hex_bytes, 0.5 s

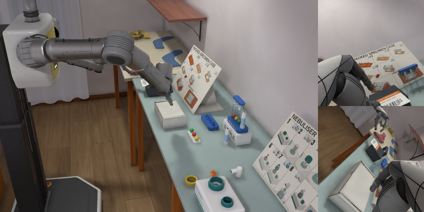R 49 779 1478, 32 94 7, -22 0 98, 33, tips 13 17 134, 16 85 135, 7 47 80, -11 43 71. L -151 820 1943, 64 74 -23, -77 62 -15, 13, tips 15 -30 134, 17 -71 135, 7 -47 80, -11 -44 72. Base. Camera 965, 0 48 88, 100 0 0

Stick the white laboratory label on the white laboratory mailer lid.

800800800800800800B0080080080080080080080080080080080080079A86F8F990080285BE01800800800800800800800800800800800800800800800
